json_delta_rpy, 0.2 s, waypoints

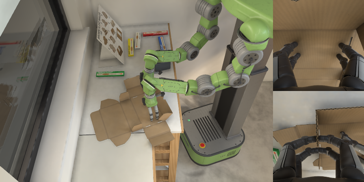R 514 -89 57, 20 1 -98, -1 100 0, 0, tips 18 -8 129, 18 6 129, -18 4 130, -18 -5 130. L 533 63 16, 1 0 -100, -2 100 0, 111, tips 18 63 146, 18 -64 146, -18 -62 146, -18 64 146. Base. Camera 787 946 1302, -13 -63 -76, -95 29 -8

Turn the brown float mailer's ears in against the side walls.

{"right": {"position": {"x": 18.2, "y": -0.1, "z": -11.0}, "rotation": {"roll": -0.1, "pitch": -0.5, "yaw": -0.1}, "thumb": {"thumb_x": 0.3, "thumb_y": 14.9, "thumb_z": -10.3}, "index": {"index_x": 0.0, "index_y": -22.7, "index_z": -16.1}, "middle": {"middle_x": 0.0, "middle_y": -22.0, "middle_z": -17.0}, "ring": {"ring_x": 0.0, "ring_y": 22.0, "ring_z": -17.0}}, "left": {"position": {"x": -3.3, "y": 0.3, "z": -16.2}, "rotation": {"roll": -0.1, "pitch": 0.8, "yaw": -0.3}, "thumb": {"thumb_x": 0.1, "thumb_y": -0.9, "thumb_z": 0.5}, "index": {"index_x": 0.0, "index_y": 0.0, "index_z": 1.0}, "middle": {"middle_x": 0.0, "middle_y": 0.5, "middle_z": 0.2}, "ring": {"ring_x": 0.0, "ring_y": -5.0, "ring_z": 1.6}}, "base": {"forward": -0.2, "left": 0.0, "turn_left": 0.0}}
